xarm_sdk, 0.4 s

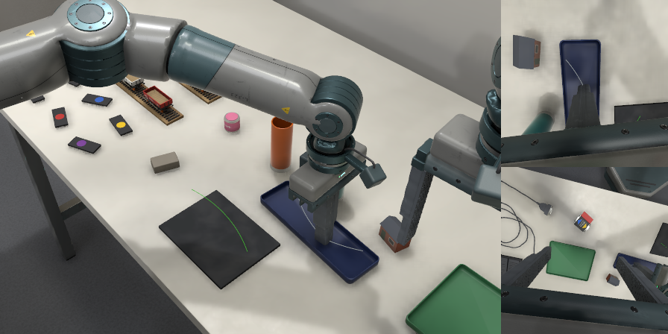R 579 -395 245, 0 0 -100, 0 100 0, 128. L 667 -158 20, 0 -4 -100, -100 1 0, 0. Camera 166 -479 737, 52 50 -69, 69 -72 -1
right.set_servo_cartesian([579.0, -395.3, 245.0, 179.9, -0.1, -180.0])
right.set_gripper_position(850)
left.set_servo_cartesian([666.7, -157.6, 19.7, -179.9, -2.5, -90.7])
left.set_gripper_position(0)

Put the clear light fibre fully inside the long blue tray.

right.set_servo_cartesian([579.0, -395.4, 245.0, 180.0, -0.1, -180.0])
left.set_servo_cartesian([666.6, -157.0, 17.5, -179.9, -2.5, -90.7])
left.set_gripper_position(86)
